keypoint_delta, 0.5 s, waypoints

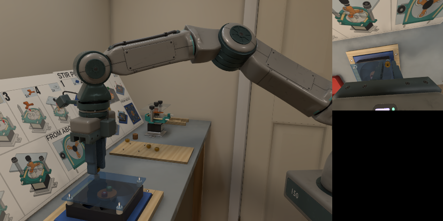R -155 264 575, 1 100 -1, 32 0 95, 24. Base. Camera 341, 0 22 98, 100 -2 0

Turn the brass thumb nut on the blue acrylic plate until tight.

R500500500507500523493500477 B500500500
